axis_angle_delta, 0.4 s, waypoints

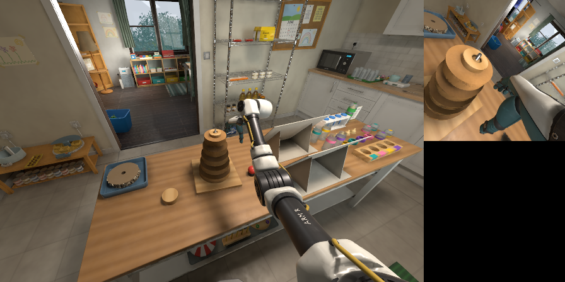R 660 -367 247, 7 -2 -100, 93 37 6, 87, tips 15 -5 125, 21 97 126, 4 98 125, -12 97 121, -28 97 106. Base. Head -20 36. Camera 83 -35 706, 75 -28 -60, -34 -94 0

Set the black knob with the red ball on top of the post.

position: -2.7 -3.3 -5.2; rotation: 0.09 0.49 -0.87 3.4; gripper: 7.4; thumb: 0.0 0.7 0.0; index: 0.0 -0.6 0.0; middle: 0.0 -0.8 0.0; ring: 0.0 -0.6 0.0; little: 0.0 -0.6 0.2
